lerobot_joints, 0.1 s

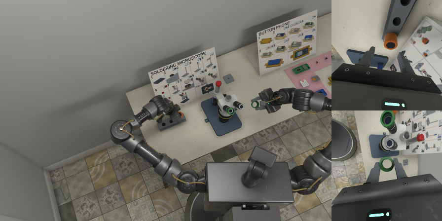R joints 140 35 -108 123 -46 23 -112, 454 -95 319, 24 47 -85, 76 46 47, 38. L joints 116 58 -115 118 -57 9 -92, 502 303 113, 22 -34 -92, 89 45 4, 64. Torso joints 594. Base. Camera -236 277 1704, 43 6 -90, 1 -100 -6
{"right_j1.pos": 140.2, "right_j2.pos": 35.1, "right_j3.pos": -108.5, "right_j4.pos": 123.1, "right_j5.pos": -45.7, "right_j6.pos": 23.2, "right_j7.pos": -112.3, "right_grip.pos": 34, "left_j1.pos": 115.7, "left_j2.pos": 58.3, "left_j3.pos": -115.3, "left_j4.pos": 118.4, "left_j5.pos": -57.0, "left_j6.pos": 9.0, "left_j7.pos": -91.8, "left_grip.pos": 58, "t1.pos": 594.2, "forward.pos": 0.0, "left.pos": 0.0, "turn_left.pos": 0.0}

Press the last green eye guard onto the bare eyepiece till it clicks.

{"right_j1.pos": 142.4, "right_j2.pos": 32.6, "right_j3.pos": -105.4, "right_j4.pos": 125.3, "right_j5.pos": -44.5, "right_j6.pos": 21.1, "right_j7.pos": -121.4, "right_grip.pos": 23, "left_j1.pos": 113.5, "left_j2.pos": 59.4, "left_j3.pos": -116.0, "left_j4.pos": 114.4, "left_j5.pos": -56.2, "left_j6.pos": 10.8, "left_j7.pos": -93.2, "left_grip.pos": 58, "t1.pos": 594.1, "forward.pos": 0.1, "left.pos": 0.0, "turn_left.pos": 0.0}
